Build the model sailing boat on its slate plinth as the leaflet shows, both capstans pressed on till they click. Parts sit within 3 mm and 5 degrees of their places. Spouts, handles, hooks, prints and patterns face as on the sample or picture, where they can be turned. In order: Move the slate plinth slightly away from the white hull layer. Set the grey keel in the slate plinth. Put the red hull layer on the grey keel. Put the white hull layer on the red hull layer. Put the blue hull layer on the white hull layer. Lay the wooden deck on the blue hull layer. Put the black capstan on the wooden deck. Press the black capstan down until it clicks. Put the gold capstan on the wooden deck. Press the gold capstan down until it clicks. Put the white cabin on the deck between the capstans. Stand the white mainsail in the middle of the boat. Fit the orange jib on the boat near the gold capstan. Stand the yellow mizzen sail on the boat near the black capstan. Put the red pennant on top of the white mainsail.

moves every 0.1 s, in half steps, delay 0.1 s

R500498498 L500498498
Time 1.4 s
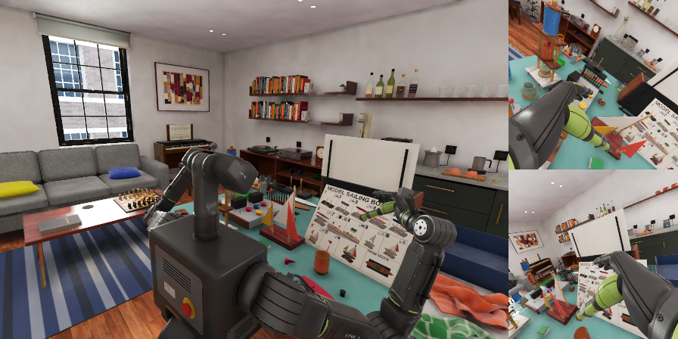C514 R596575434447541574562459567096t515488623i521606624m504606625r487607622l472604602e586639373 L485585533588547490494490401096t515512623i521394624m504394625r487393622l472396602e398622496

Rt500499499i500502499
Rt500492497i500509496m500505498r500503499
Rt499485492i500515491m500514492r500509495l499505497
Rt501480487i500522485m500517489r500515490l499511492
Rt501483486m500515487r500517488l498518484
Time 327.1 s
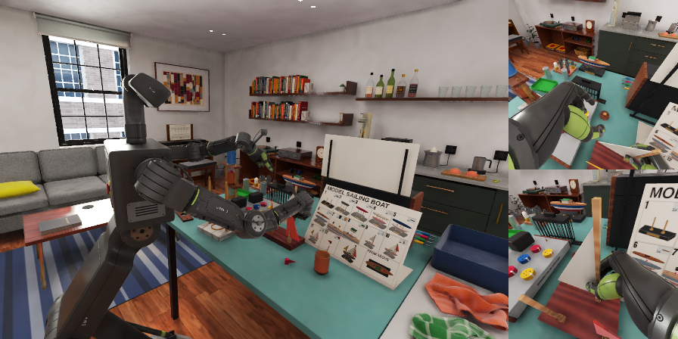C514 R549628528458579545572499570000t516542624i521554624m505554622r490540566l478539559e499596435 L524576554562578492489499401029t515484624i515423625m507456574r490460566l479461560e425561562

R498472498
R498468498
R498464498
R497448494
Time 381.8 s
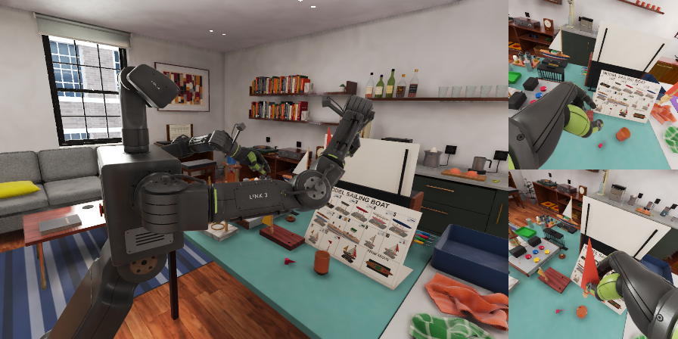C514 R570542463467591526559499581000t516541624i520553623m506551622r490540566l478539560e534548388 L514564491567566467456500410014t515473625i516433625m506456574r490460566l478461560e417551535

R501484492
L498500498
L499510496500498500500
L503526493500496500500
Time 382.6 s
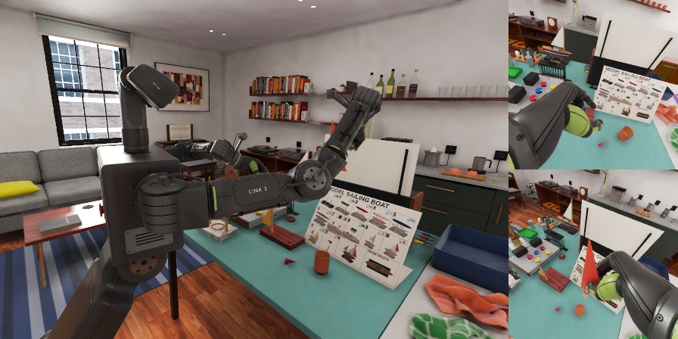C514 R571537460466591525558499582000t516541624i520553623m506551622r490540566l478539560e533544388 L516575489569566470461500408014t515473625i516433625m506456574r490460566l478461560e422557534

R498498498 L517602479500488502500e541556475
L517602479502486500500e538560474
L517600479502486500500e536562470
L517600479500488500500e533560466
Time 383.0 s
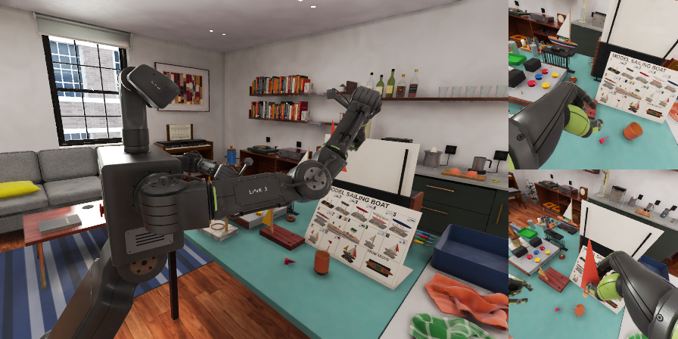C514 R572538460466591525558499582000t516541624i520553623m506551622r490540566l478539560e533544389 L521597485571567477469500405014t515473625i516433625m506456574r490460566l478461560e430569529

L517602481500488502500
L517602481500486502500e519582454
L517602479500486500500e509596444
L517602479500488500500e505592439
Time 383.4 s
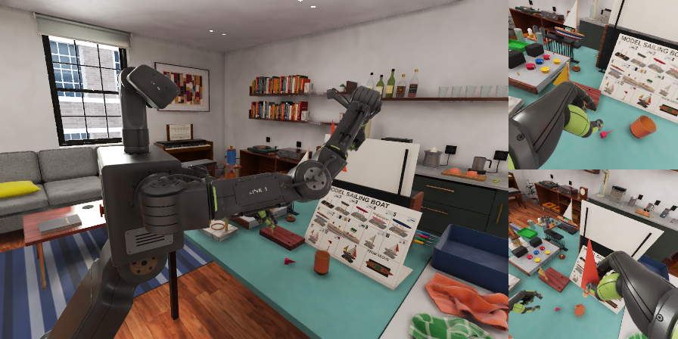C514 R572538460466591525558499582000t516541624i520553623m506551622r490540566l478539560e533544389 L525620482572568484479500402014t515473625i516433625m506456574r490460566l478461560e436584521

L520592483500490500500e501582439
L520580487500490500500
L517558491
L514532496
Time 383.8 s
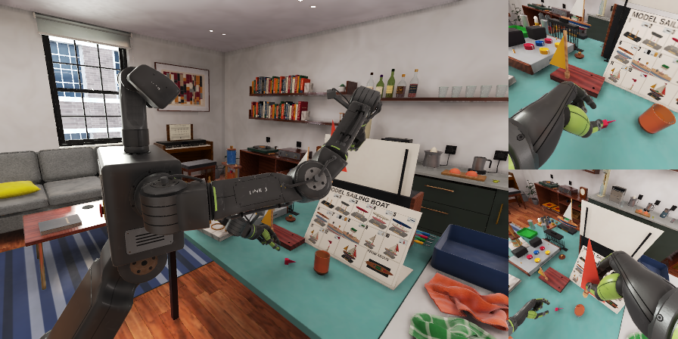C514 R572538460466591525558499582000t516541624i520553623m506551622r490540566l478539560e533544389 L530641478573568490487500401014t515473625i516433625m506456574r490460566l478461560e436601508

L506514499
hold
hold
hold
L498496502
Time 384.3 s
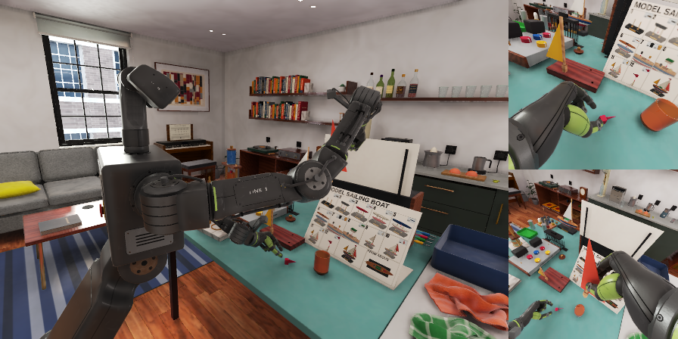C514 R572538460466591525558499582000t516541624i520553623m506551622r490540566l478539560e533544389 L532646477573568491487500401014t515473625i516433625m506456574r490460566l478461560e437603505

hold
R496498501 L500494500
L502494500
R494498501
L498496500
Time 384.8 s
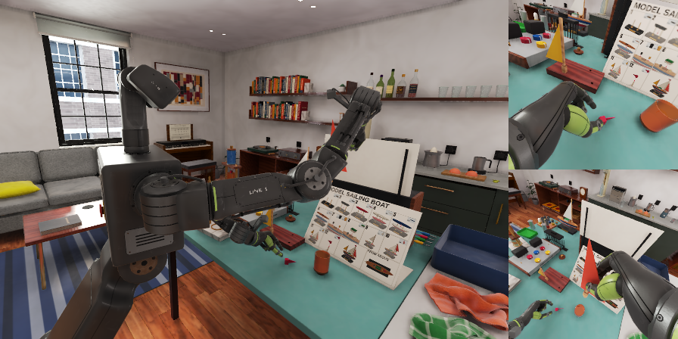C514 R572538460466591525558499582000t516541624i520553623m506551622r490540566l478539560e533544389 L532645477573568491487500401014t515473625i516433625m506456574r490460566l478461560e438603505

R496498501
hold
L502504500
L506514497
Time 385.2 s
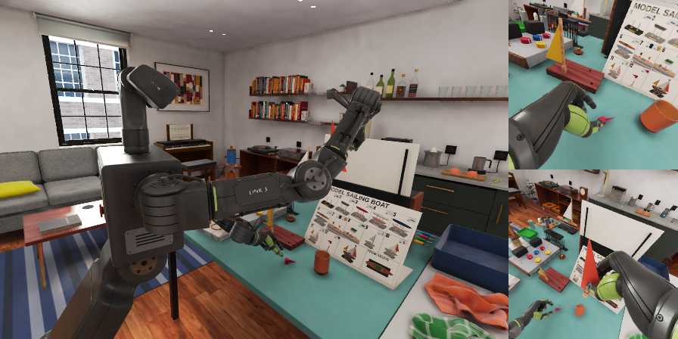C514 R571538460466591525558499582000t516541624i520553623m506551622r490540566l478539560e533544389 L532645477573568491487500401014t515473625i516433625m506456574r490460566l478461560e438603505

L512524496e500522474
L519532495e503526467
L520532497500498500500
L514524498
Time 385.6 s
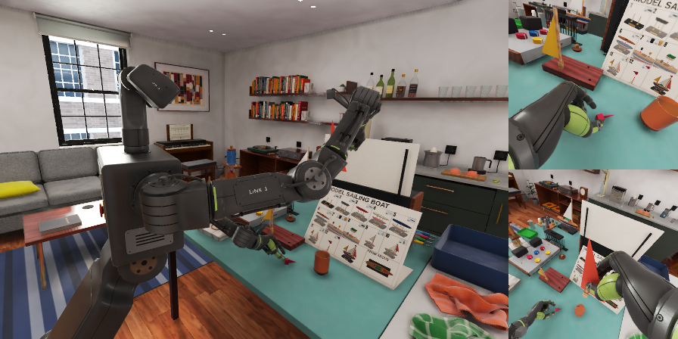C514 R571538460466591525558499582000t516541624i520553623m506551622r490540566l478539560e533544389 L536650477573568491487500401014t515473625i516433625m506456574r490460566l478461560e438606501

L508514499
hold
hold
hold
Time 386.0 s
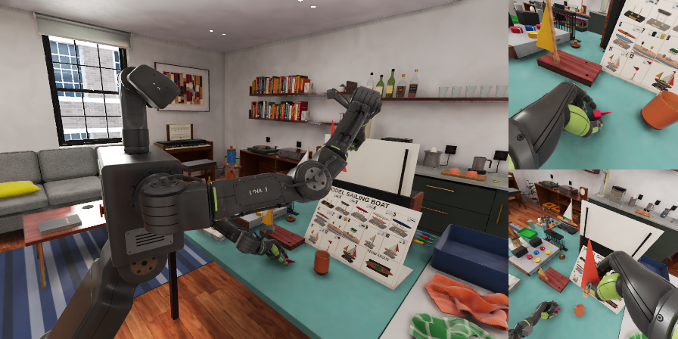C514 R572538460466591525558499582000t516541624i520553623m506551622r490540566l478539560e533544389 L538654476573568492488500401014t515473625i516433625m506456574r490460566l478461560e439608498

hold
hold
L498498498
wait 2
Lt500497499
Lt500493500i500503501
Lt500494500
Li500504500
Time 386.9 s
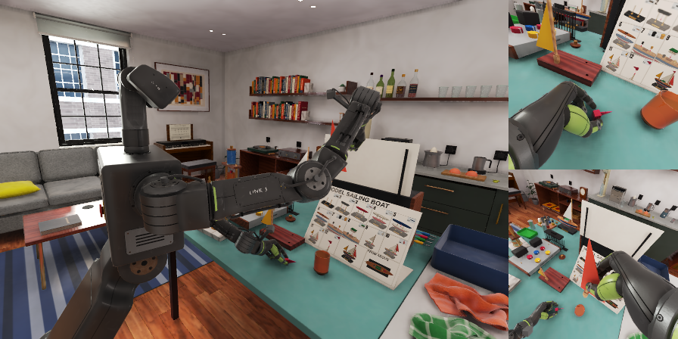C514 R571538460466591525558499582000t516541624i520553623m506551622r490540566l478539560e533544389 L538654476573568492488500401011t515471624i516433625m506456574r490460566l478461560e439608498

Lt500495500i500507500
Lt500495500i500507500
Lt499495500i500506500
Lt500497498i501504498l500500499
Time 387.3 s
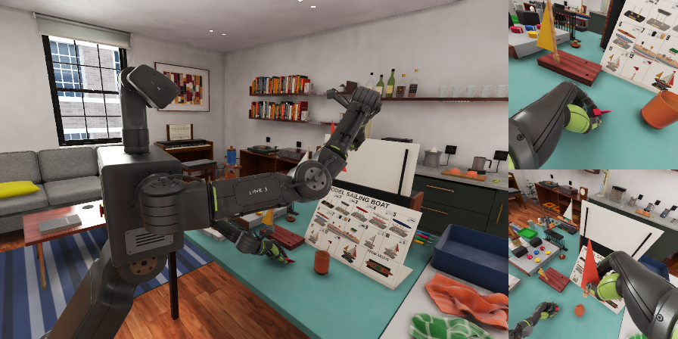C514 R571538460466591525558499582000t516541624i520553623m506551622r490540566l478539560e533544389 L538654476573568492488500401003t515466625i516438626m506456574r490460566l478461560e439608498

Lt500492497i501508497m500500498r500499498l500500498
Lt501488495i502512495m501500497r500500497l501500497
Lt501487496
Lm500500497r500500497l501499497
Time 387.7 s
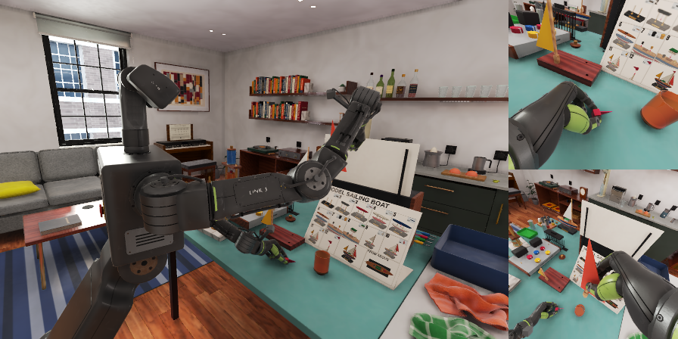C514 R571538460466591525558499582000t516541624i520553623m506551622r490540566l478539560e533544389 L538654476573568492488500401002t515465624i516440626m506456573r490460565l478461558e439608498

Lm500500497r500500497
Lm500500497l501500498
Lm500500497r500500497l500500498
hold
L498490500m500500497r500499497l500500498
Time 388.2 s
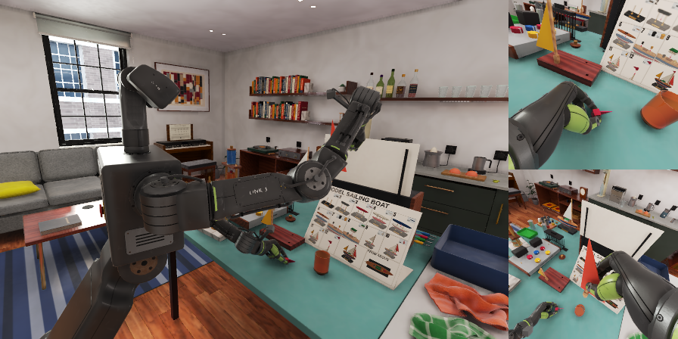C514 R571538460466591525558499582000t516541624i520553623m506551622r490540566l478539560e533544389 L538654476573568492488500401002t515465624i516440625m507456569r490460561l479460555e439608498

L498478500
L494456501t502488496m500500497r500499498l500499498
L490430500e504476524
L476416500500504502500m500500497r499499498e498470537
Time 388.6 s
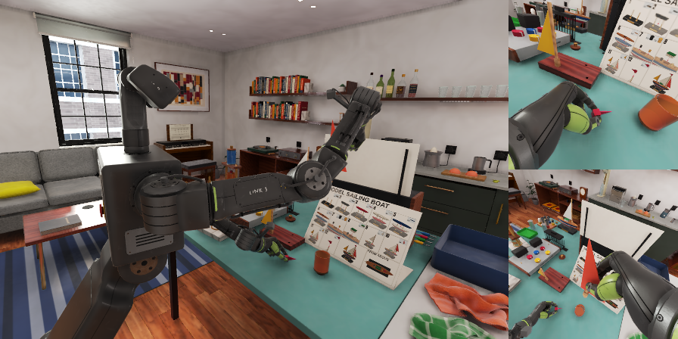C514 R571538460466591525558499582000t516541624i520553623m506551622r490540566l478539560e533544389 L538650476573568492488500401002t515465624i516440625m507456566r490459558l479460553e439607499

L453412499501508504500e485472545
L439412497501510506500m500499498r500499499l500499499e477474548
L435410496501510506500e479470546
L434412494501512506500e480470542
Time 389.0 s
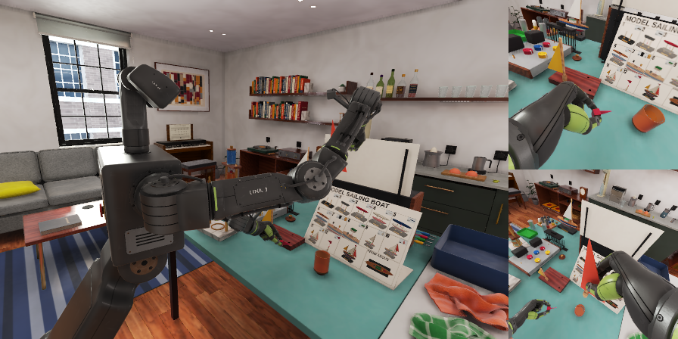C514 R572538460466591525558499582000t516541624i520553623m506551622r490540566l478539560e533544389 L529631476570570489484500401002t515465624i516440625m507455563r490458556l478459551e437601508

L437410496501512504500e482468537
L439416497503510504500e487468532
L443422497503508506500e494468525
L455440497501508504500e495474519
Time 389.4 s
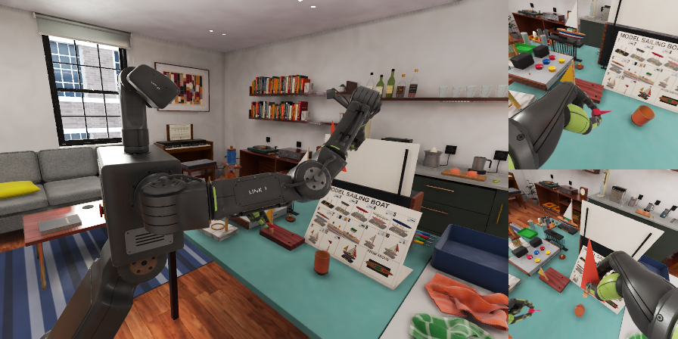C514 R571538460466591525558499582000t516541624i520553623m506551622r490540566l478539560e533544389 L515612475567573484476501403002t515465624i516440625m507455562r490458556l478458551e433594517

L469458497
L484478499500502502500
hold
hold
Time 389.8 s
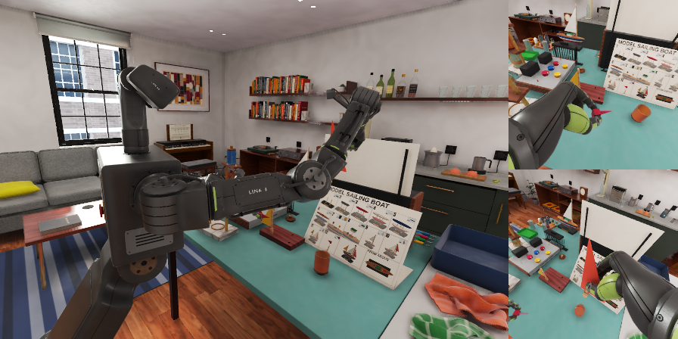C514 R571538461466591525558499582000t516541624i520553623m506551622r490540566l478539560e533544389 L508603474564574482472501404002t516465624i516440625m507455562r490458556l478458551e432590520

hold
hold
hold
L498498498
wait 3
B499501500
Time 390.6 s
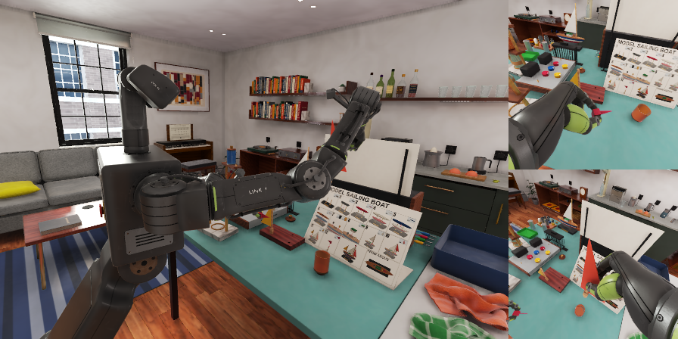C514 R571538461466591525558499582000t516541624i520553623m506551622r490540566l478539560e533544389 L509603474564575482472501404002t516465624i516440625m507455562r490458556l478458551e432590520

B498504499
B496509499
B494514498
B492518498
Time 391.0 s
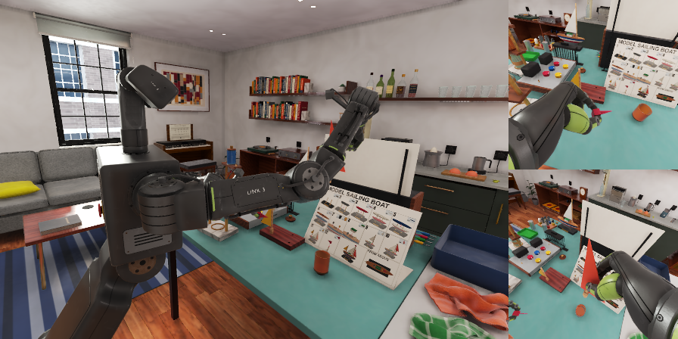C514 R570538461466591526558499581000t516541624i520553623m506551622r490540566l478539560e531544389 L507603475564575482472501404002t516465624i516440625m507455562r490458556l478458551e431590521

B490521497
B488526496
B486530495
B485533495
